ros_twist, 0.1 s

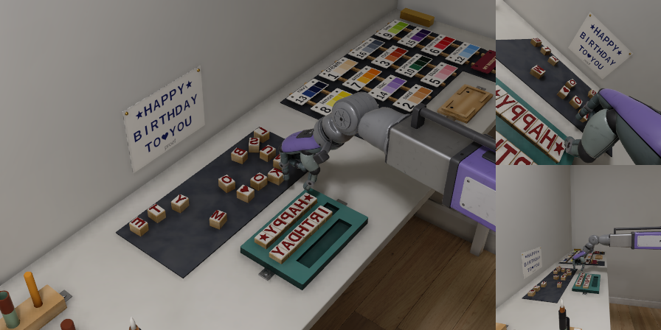R 739 35 862, -1 0 -100, 98 19 -1, 17, tips 15 22 122, 15 73 123, 6 36 86, -9 31 77, -18 32 69. Base. Camera 38 776 1743, 58 -51 -64, -67 -74 -2

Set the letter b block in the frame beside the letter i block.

twist: {linear: {x: 0.217, y: -0.004, z: 0.000}, angular: {x: -0.02, y: 0.04, z: 0.16}}
gripper: {position: 0.017}
thumb: {thumb_x: 0.000, thumb_y: 0.000, thumb_z: 0.000}
index: {index_x: 0.000, index_y: 0.000, index_z: 0.000}
middle: {middle_x: 0.000, middle_y: 0.000, middle_z: 0.000}
ring: {ring_x: 0.000, ring_y: 0.000, ring_z: 0.000}
little: {little_x: 0.000, little_y: 0.000, little_z: 0.000}
cmd_vel: {linear: {x: 0.000, y: 0.000}, angular: {z: 0.00}}
